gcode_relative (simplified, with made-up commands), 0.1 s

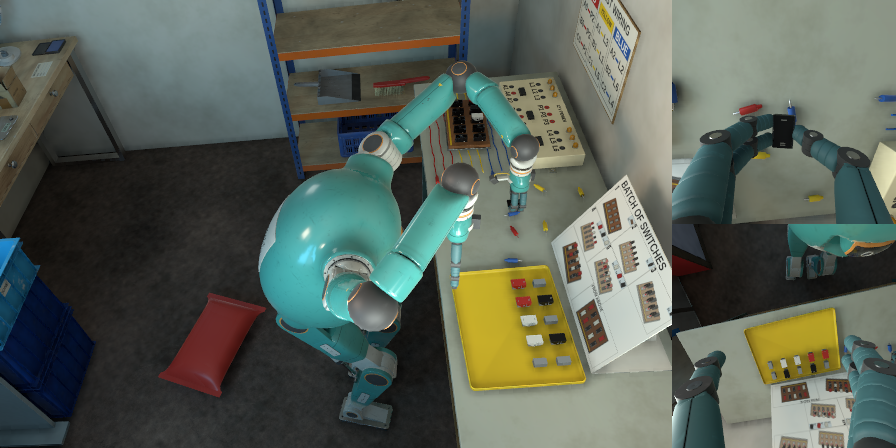R 320 -190 1153, 0 0 -100, 0 100 0, 126, tips 0 -75 146, 12 74 147, -12 74 147. L 483 227 904, -1 10 -99, -14 98 10, 17, tips 0 16 144, 12 -17 146, -12 -17 146. Base. Camera 315 -1017 2188, -20 64 -74, 98 17 -12

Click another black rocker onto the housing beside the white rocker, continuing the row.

T2 G91 G1 X-6.4 Y26.6 Z0.7 A0.3 B0.0 C-0.1 S1.8
